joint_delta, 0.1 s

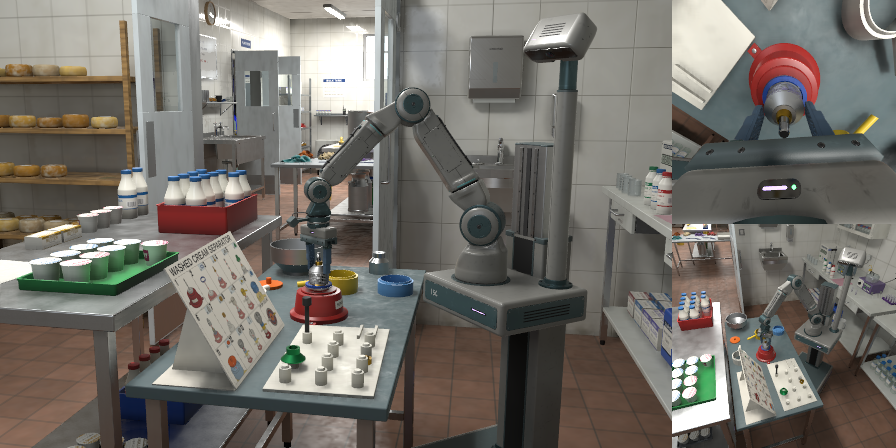R joints 48 28 24 112 -16 44 -30, 463 -225 144, -1 0 -100, 25 -97 -1, 59. Torso joints 467. Base. Camera 1249 1442 609, -44 -88 -18, -89 45 0

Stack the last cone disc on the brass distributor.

R500501499500499499500515 B500500500
